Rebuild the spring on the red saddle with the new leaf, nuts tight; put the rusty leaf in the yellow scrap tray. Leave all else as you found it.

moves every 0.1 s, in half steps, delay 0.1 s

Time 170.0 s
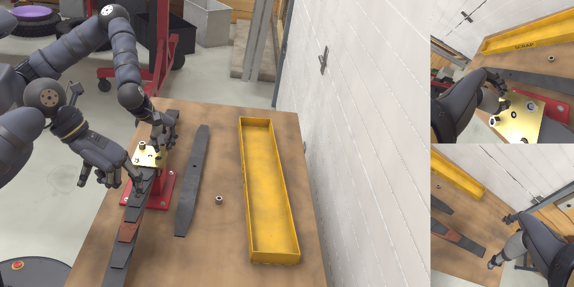C532 R457641425500600500600500490096t515488623i523606624m506606625r490540566l479539560e387635377 L475684533500600500414500449027t515474625i524432625m506432625r490459563l479461558e429605591

L501502502500610500500r500500502l500500502
L501500502500608500500r500500502e461538600
L501500502498602501500
L501500502498590501500r500501501
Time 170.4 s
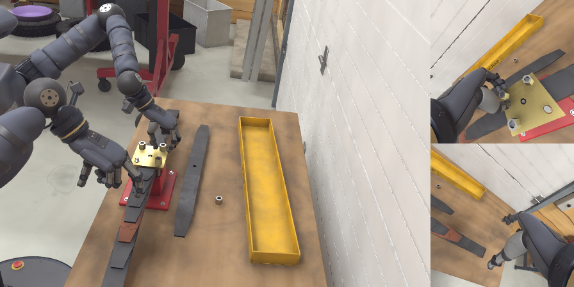C532 R457641425500600500600500490096t515488623i523606624m506606625r490540566l479539560e387635377 L475684533500600501403499526027t515474625i524432625m506432625r490459565l479461559e421613611

L502500504497580499500e480536548
L504500503500576500500e489540537
L503500501500574500500
L501502502500574500500
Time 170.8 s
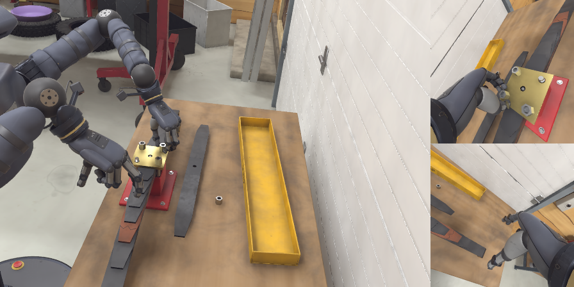C532 R457641425500600500600500490096t515488623i523606624m506606625r490540566l479539560e387635377 L475684533500600500432499574027t515474625i524432625m506432625r490460566l479461560e419622619

L501500502500578500500
L501500502500584500500
L501500502500588500500
L502502499500596500500e545534461
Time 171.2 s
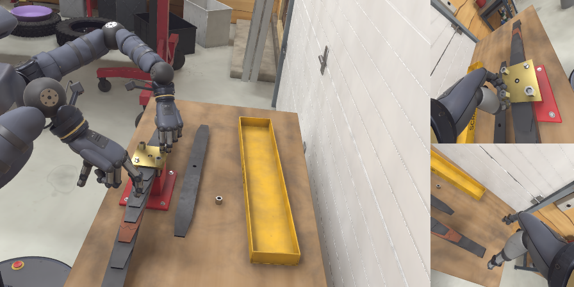C532 R457641425500600500600500490096t515488623i523606624m506606625r490540566l479539560e387635377 L475684533500600501485499599027t515474625i524432625m506432625r490460566l479461560e424632618

L501502497500606500500
L501500497500612500500e559520425
L500500500500614500500
L502500499500614500500e554508403
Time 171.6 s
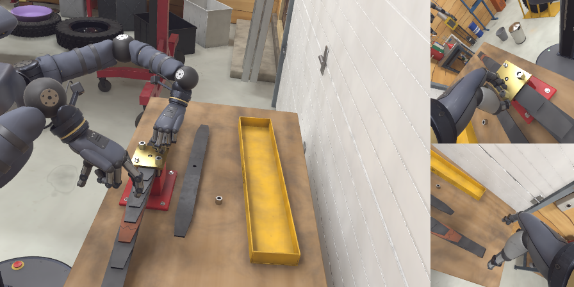C532 R457641425500600500600500490096t515488623i523606624m506606625r490540566l479539560e387635377 L475684533500600500560500580027t515474625i524432625m506432625r490460566l479461560e436637604

L499500498500610500500
L499500498502592499500
L500500500502568499500e519492441
L501500502502538499500
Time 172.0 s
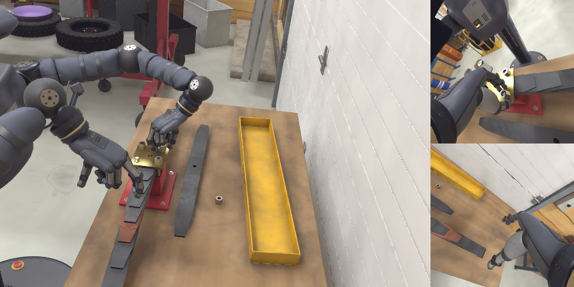C532 R457641425500600500600500490096t515488623i523606624m506606625r490540566l479539560e387635377 L475684533499600499598501522027t515474625i524432625m506432625r490460566l479461560e443638588

hold
hold
hold
L500500500502494499500t500496500i500503500m500503500
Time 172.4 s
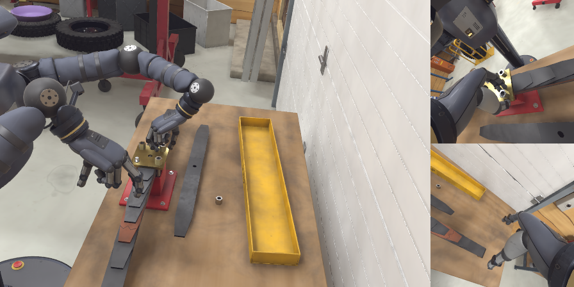C532 R457641425500600500600500490096t515488623i523606624m506606625r490540566l479539560e387635377 L475684533500600500598500520027t515474625i524433625m506432625r490460566l479461560e444637586

L500500500502490499500t500494500i500505500m500505500
L500500500500490500500t500494500
L500500500500490500500t500495500i500505500m500505500
L500500500500488500500t500495500i500505500m500505500
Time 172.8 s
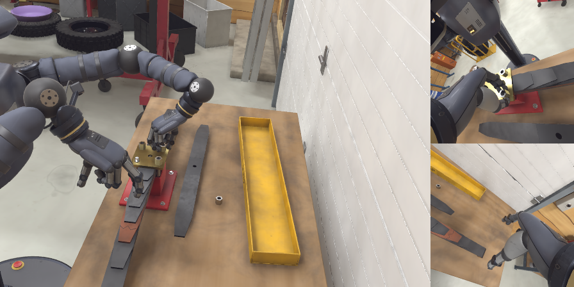C532 R457641425500600500600500490096t515488623i523606624m506606625r490540566l479539560e387635377 L475684533500600500596500528016t515468625i524438626m506438625r490460566l479461560e443637587

L500500500500486500500t500500499i499500500m500505500
L500500500500476500500t500495498i499502499m500501499
L501500502500460500500t501487496i499506498m500504498r500500498l500499498
L499500503499430498500t502480494i499510497m500507496r500500497l501500497e477496561
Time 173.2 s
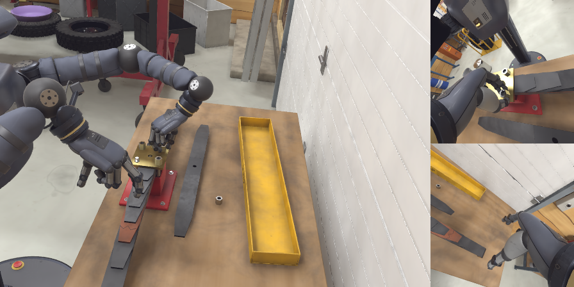C532 R457641425500600500600500490096t515488623i523606624m506606625r490540566l479539560e387635377 L475684533500600501590500544014t515468624i524438625m506439625r490460565l479461559e442638592

L499498503499404498500t503479493i499511497m500509496l501499497
L496498502500390500500r500500497l501499497e449488593
L498498501498386501500r500500497
L498498501499388498500l500500498
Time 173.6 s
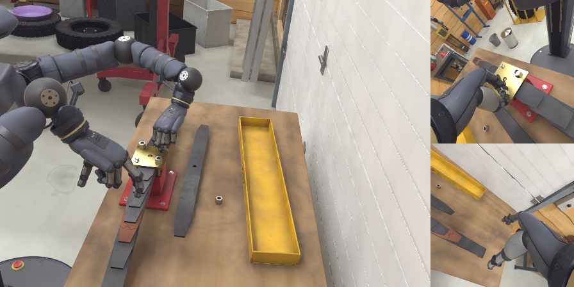C532 R458641425500600500600500490096t515488623i523606624m506606625r490540566l479539560e387635377 L475684533500600501535499594012t514467624i525439626m507440625r490460561l479460555e432636610

L497498499499392498500r500500497l500500498e440466564
L497498499497402499500e447448542
L496498497497414499500i497510496r500499497l500499498
L498498496500420500500
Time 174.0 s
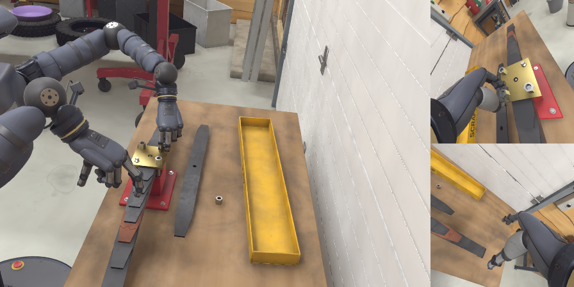C532 R457640425500600500600500490096t515488623i523606624m506606625r490540566l479539560e387635377 L475684534500600500465500594012t514467624i524439625m507440625r491460558l479460553e421627620

L498498496500422500500e478440491
L498498496500426500500t505479493r499499499l500499499
L498498496500426500500e498462479
L500498496502420499500e517496480
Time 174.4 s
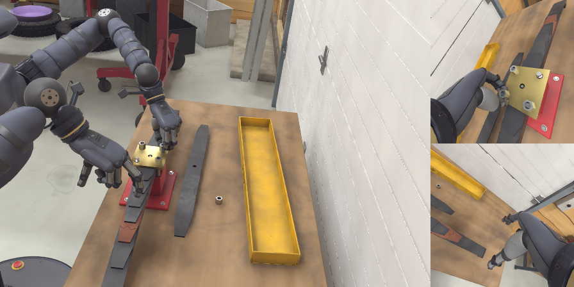C532 R457641425500600500600500490096t515488623i523606624m506606625r490540566l479539560e387635377 L475684534499600499421500561012t514467624i523439625m507440625r490459557l478458552e418617617

L500498496502416499500r500498499l500500499e534516474
L500498496502408499500
L502498495502398499500
L504498494502388499500
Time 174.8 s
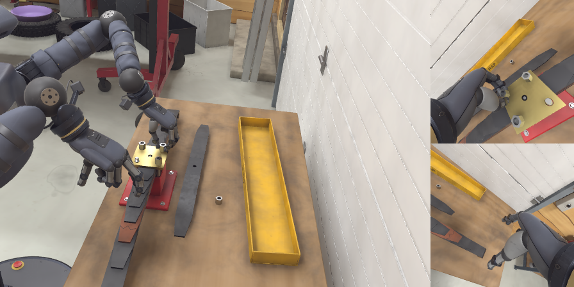C532 R457640426500600500600500490096t515488623i523606624m506606625r490540566l479539560e387635377 L474684533499600499400499499012t515467624i523439625m507440625r490457556l478458551e425616609

L504498496502384499500
L504498496502384499500e543480391
L504498496503386501500e533478389
L505498497503386501500
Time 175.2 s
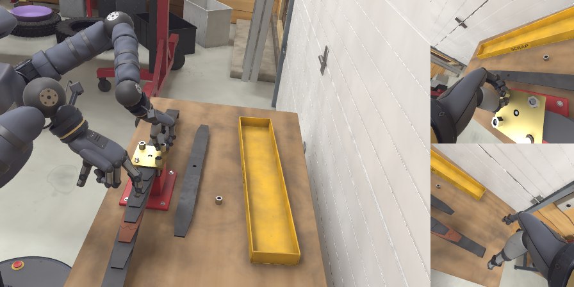C532 R457641425500600500600500490096t515488623i523606624m506606625r490540566l479539560e387635377 L474684533500600499433499426012t514467625i523439625m507440625r490457556l478458551e434611588

L505498497503384501500e526506415
L506498499503384501500e517500418
L506498499503384501500e512504431
L504498500502394499500
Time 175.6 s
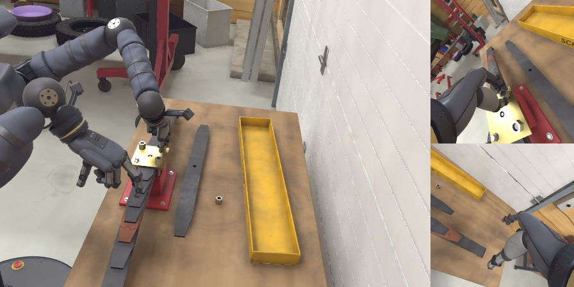C532 R457641425500600500600500490096t515488623i523606624m506606625r490540566l479539560e387635377 L475684533500600500511500401012t514467624i523439625m507440625r490457556l478458551e438612571

L503500501501416502500e500496455
L503500501501444502500t506480493e484466446
L503498501500472500500
hold
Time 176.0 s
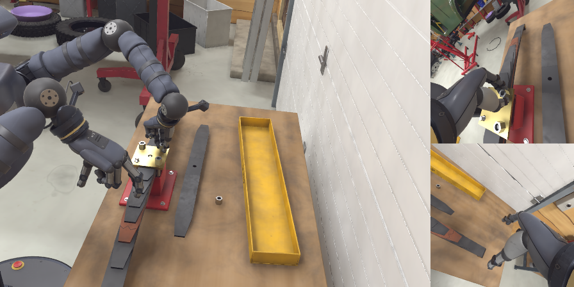C532 R457641425500600500600500490096t515488623i523606624m506606625r490540566l479539560e387635377 L475684532501600500552500415012t515467625i523438625m507440625r490457556l478458551e437609563

hold
L504498503501506502500t504483494i499509497m499507497
L503498501501512502500t502493498i500504499m500503499e495494494
L503498501500518500500t500501500i500499500m500499500
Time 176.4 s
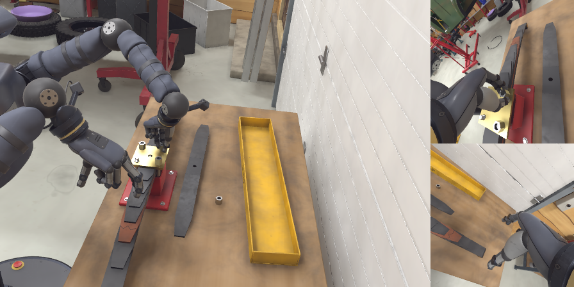C532 R457641425500600500600500490096t515488623i523606624m506606625r490540566l479539560e387635377 L475684532500600500549500413013t516467625i524438625m506440625r490457556l478458551e436608563

L501498502500526500500t500502500i500498500m501498500
L501500502501544502500t500503500i499497500m500497500
L500500500501564502500t500503500i500496500m500496500
L499500498500588500500t500506500i500496500m500494500r500502504l500501503e491488540
